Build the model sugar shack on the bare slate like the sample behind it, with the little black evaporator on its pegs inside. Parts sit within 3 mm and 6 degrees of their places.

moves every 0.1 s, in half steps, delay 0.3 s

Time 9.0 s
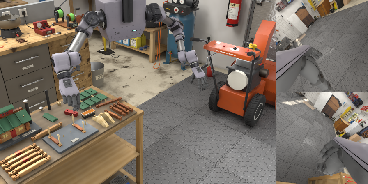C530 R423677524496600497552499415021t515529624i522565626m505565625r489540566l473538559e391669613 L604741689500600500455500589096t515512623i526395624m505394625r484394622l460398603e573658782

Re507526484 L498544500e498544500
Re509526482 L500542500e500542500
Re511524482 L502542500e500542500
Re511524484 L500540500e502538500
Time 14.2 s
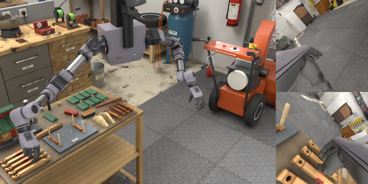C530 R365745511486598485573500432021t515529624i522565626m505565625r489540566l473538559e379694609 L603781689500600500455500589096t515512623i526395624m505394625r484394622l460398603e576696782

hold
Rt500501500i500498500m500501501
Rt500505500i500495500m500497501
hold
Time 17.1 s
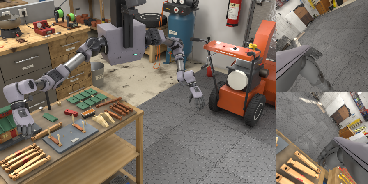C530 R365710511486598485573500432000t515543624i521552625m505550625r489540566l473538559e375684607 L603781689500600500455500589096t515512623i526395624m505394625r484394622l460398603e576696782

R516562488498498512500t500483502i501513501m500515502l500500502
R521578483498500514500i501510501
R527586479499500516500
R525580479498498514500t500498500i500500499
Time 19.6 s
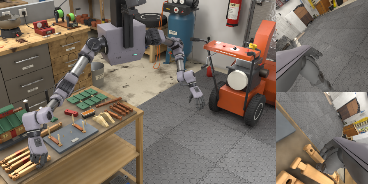C530 R372748505468593483572512432018t515530624i522564625m505563625r489540566l473538559e390699605 L603781689500600500455500589096t515512623i526395624m505394625r484394622l460398603e576696782

R500502500t502523492i499492497m500491495r500500497l500500498
Rt504534485i499486494m500485492
Rt505536482i499482493m500482491r500500497l500500497
R500488500t505536482r500500497
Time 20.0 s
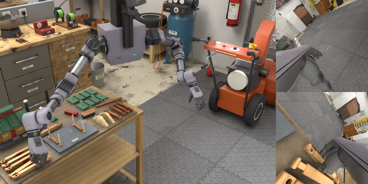C530 R372748505468593483572512432015t515532624i522562625m505562625r489540566l473538559e390699605 L603781689500600500455500589096t515512623i526395624m505394625r484394622l460398603e576696782

R500466500i498481492m500481491r500500497l500500498
R498446500l500500498
R500432500r500501497l500500498
R500426498
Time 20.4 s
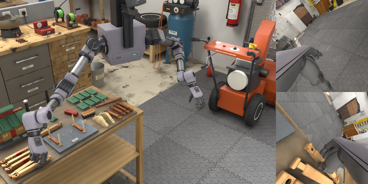C530 R372747505468593483572512432012t515535623i522562625m505561625r489540562l473538556e390698605 L604781689500600500455500589096t515512623i526395624m505394625r484394622l460398603e576696782

R500422498t506535482r500501497l500501498
R500424500
R500426500
R500430500r500501499l500501498
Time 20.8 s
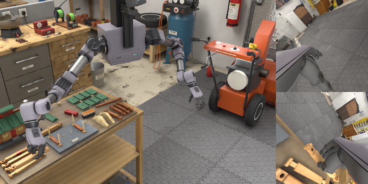C530 R372732505468593483572512432012t514535624i522562625m505561625r488541558l473538554e387696605 L603781689500600500455500589096t515512623i526395624m505394625r484394622l460398603e576696782

R500442500
R500458500
R500482500
hold
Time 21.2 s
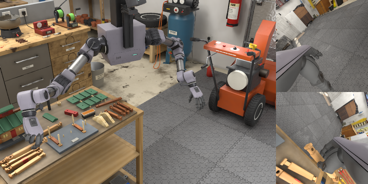C530 R372717505468593483572512432012t515535623i522562625m505561625r488542557l472539552e386690603 L603781689500600500455500589096t515512623i526395624m505394625r484394622l460398603e576696782

hold
R500500500
R500500500 L500498500
Re500494502 L500490500e500490500
Re500488504 L500480500e498482500
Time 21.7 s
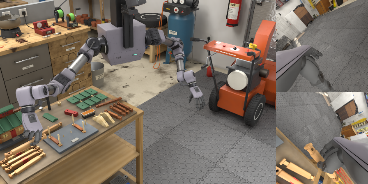C530 R372713505468593483572512432012t515535623i522562625m505561625r488542556l472539551e386688602 L604781689500600500455500589096t515512623i526395624m505394625r484394622l460398603e576696782

Re498484504 L500474500e496476500
Re498484506 L500476500e498476500
R500500500e500488504 L500482500e498482500
L500490500e500490500
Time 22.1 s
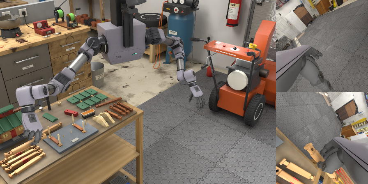C530 R372713505468593483572512432012t515535623i522562625m505561625r488542556l472539551e386687602 L604778689500600500455500589096t515512623i526395624m505394625r484394622l460398603e576693782

hold
hold
hold
B498500496
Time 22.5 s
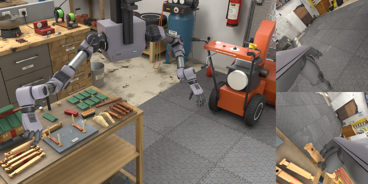C530 R372713505468593483572512432012t515535623i522562625m505561625r488542556l472539551e386684603 L604774689500600500455500589096t515512623i526395624m505394625r484394622l460398603e576689782

B491502483
B482504465
B475506450
B472507444
B473507447
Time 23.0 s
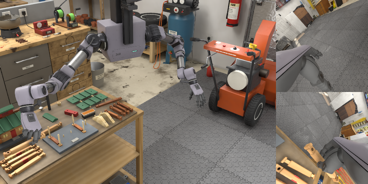C530 R369713507468593483571512431012t515535623i522562625m505561625r488542556l472539551e384684606 L603774687500600500457500590096t515512623i526395624m505394625r484394622l460398603e577689782

B479505460
B490502479
hold
hold
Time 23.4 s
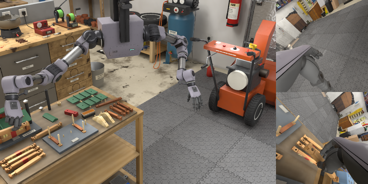C530 R340713534466593488561512422012t515535623i522562625m505561625r488542556l472539551e367684632 L597774681500600500469500595096t515512623i526395624m505394625r484394622l460398603e585689776

hold
hold
hold
hold
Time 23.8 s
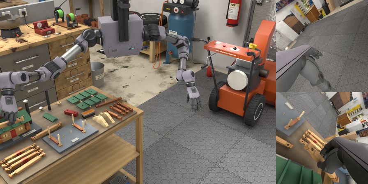C530 R330713545466593489557511418012t515535623i522562625m505561625r488542556l472539551e363684638 L594774677500600500475500597096t515512623i526395624m505394625r484394622l460398603e587689774

hold
hold
hold
R516506511498496500500
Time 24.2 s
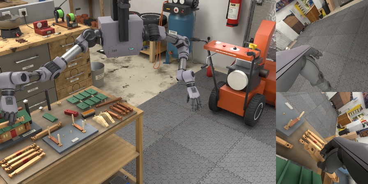C530 R330713545466593490557512418012t515535623i522562625m505561625r488542556l472539551e364684638 L594774677500600500475500597096t515512623i526395624m505394625r484394622l460398603e587689774

R537512523498492498500
R561518540498490498500
R580518548496488496500
R592516551496486496500
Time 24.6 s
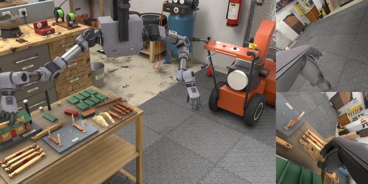C530 R331713545466593489557511419012t515535623i522562625m505561625r488542556l472539551e362686640 L594774677500600500475500597096t515512623i526395624m505394625r484394622l460398603e587689774

R598514553498488496500
R598512551498490496500
R602510551498490494500
R600510549498490494500
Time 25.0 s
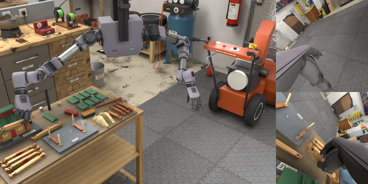C530 R347717554468593484564509424012t515535623i522562625m505561625r488542556l472539551e351690657 L594774677500600500475500597096t515512623i526395624m505394625r484394622l460398603e587689774

R598508549498492496500
R594510547498492496500t507534483i498480492m500481490r500501499l500501500
R587510543
R573512534500496498500
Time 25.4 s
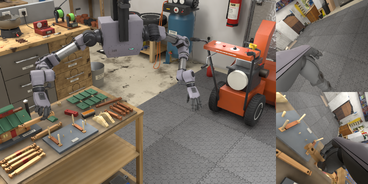C530 R368719565471594480569506428012t515535623i522562625m505561625r488542556l472539551e343687668 L594774677500600500475500597096t515512623i526395624m505394625r484394622l460398603e587689774

R561512526
R541514519
R524516511
R510512506
